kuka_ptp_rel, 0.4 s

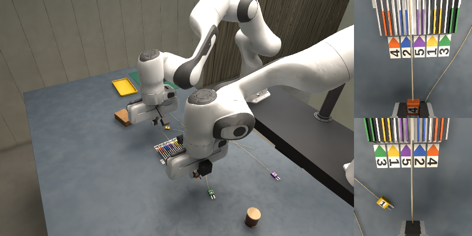R joints 11 37 7 88 -5 56 -74, 735 -156 59, -1 0 -100, 100 6 -1, 0. L joints 11 35 9 91 -6 54 -66, 719 138 59, 0 -1 -100, -100 -3 0, 15. Camera 997 544 642, -37 -71 -60, -89 46 0

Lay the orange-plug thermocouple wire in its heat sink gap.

R: PTP_REL {A1 0.66, A2 6.46, A3 -0.06, A4 -8.64, A5 -0.76, A6 2.17, A7 -0.69}
R: GRIP(1.0)
L: PTP_REL {A1 -0.26, A2 4.47, A3 -0.60, A4 -5.89, A5 -0.30, A6 1.57, A7 -0.46}
L: GRIP(0.0)
